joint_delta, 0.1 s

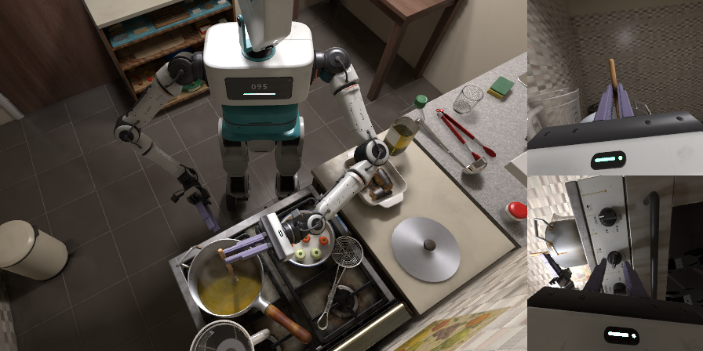R joints 31 52 -105 89 -97 -64 -101, 436 -185 795, 87 49 0, -15 26 -96, 40. L joints 65 24 -74 73 4 23 -116, 638 -88 1130, 39 -91 16, -92 -39 0, 11. Torso joints 399. Base. Camera 864 13 1978, -48 0 -88, 1 100 -1

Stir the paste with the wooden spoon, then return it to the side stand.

R500500500501500500499500 L521440490413491536513489 B500500500
